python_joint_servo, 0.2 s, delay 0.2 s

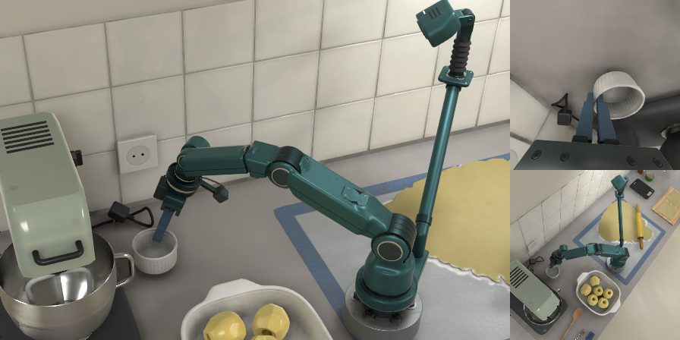R joints -5 57 51 4 52 -12, 472 14 51, 33 9 -94, -26 97 0, 6. Camera -202 1139 1210, 30 -73 -61, -92 -40 2
arm.servo_j([-0.086, 0.995, 0.893, 0.075, 0.909, -0.214])
arm.gripper.move(0.006)

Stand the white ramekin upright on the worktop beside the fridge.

arm.servo_j([-0.085, 1.015, 0.895, 0.080, 0.888, -0.218])
arm.gripper.move(0.000)
